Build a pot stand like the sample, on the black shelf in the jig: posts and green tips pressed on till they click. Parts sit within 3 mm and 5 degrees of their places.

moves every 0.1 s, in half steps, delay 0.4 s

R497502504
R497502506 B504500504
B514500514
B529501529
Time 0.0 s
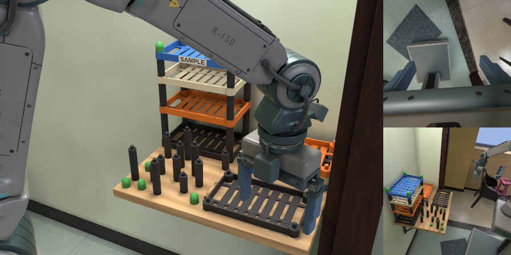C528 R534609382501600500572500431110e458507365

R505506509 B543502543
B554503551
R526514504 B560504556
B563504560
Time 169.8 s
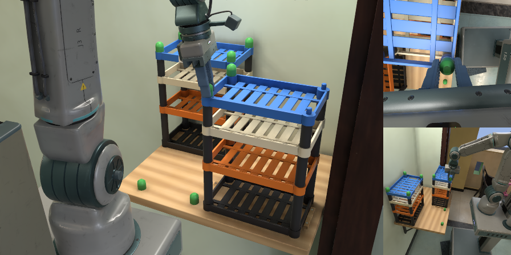C528 R511594468518598495471501404024e461503409

hold
R502498502
hold
hold
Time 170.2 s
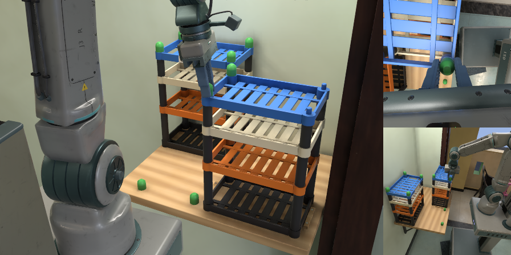C528 R511593468517598495470500405024e461503409

hold
hold
R502500502
hold
hold
R502504502
R501506504500500500513
R501506504
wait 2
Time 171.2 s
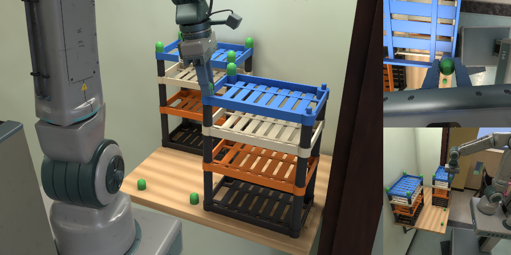C528 R511593468517598495470500405024e461503408

R502500502
R499488504
R497474506
R491466507
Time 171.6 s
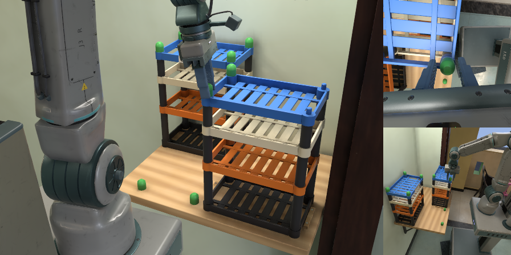C528 R510594468517598495470500404037e461503409

R482468509
R469486515
R456510521500502500500
R443538527500504500500
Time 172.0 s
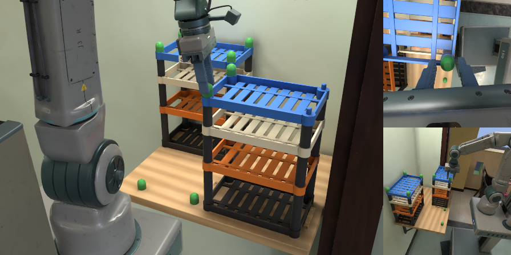C528 R510590468517598495470500405037e460503407

R434558530500506502500
R432574530498506502500
R436580532500506500500
R440584533500506500500
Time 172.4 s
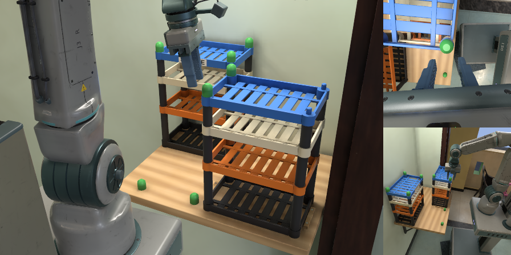C528 R502588471517598495469501405037e459503406

R442584531500506500500
R445588530500506502500
R449590528502506502500
R451592529502506500500
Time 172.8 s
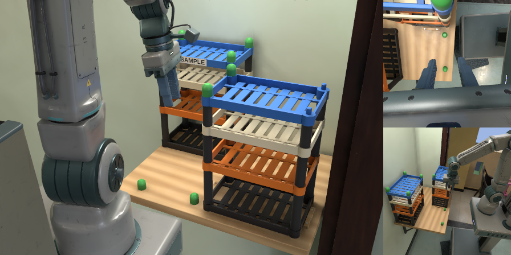C528 R488604477517598494465500406037e459504413

R453592529500506500500
R457594530500506500500
R461596530500506500500
R465598529502506502500
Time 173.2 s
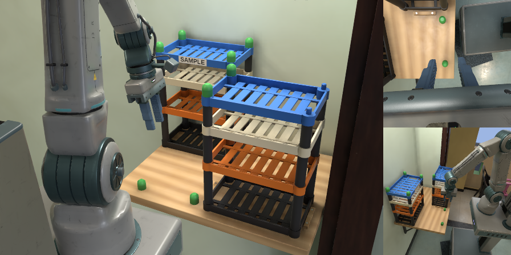C528 R476623482516598493461500408037e460506428

R469598527502506502500
R476592524
R484580522500502500500
R491562517
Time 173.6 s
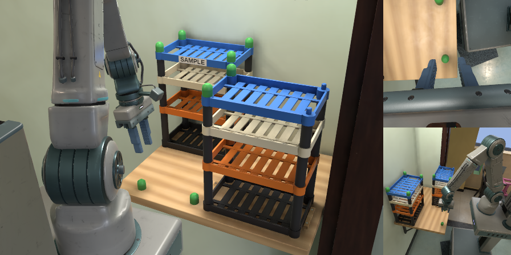C528 R467643488516598492457500410037e458514447

R498542512
R501522506
hold
hold
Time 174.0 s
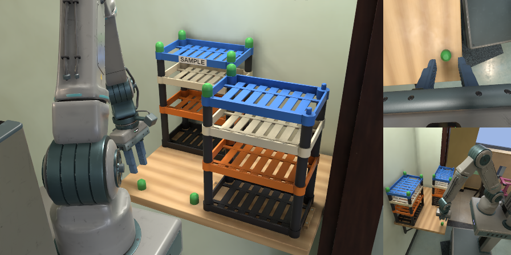C528 R462661492515598492454500411037e455525464

R502502502
hold
hold
hold
R499504504
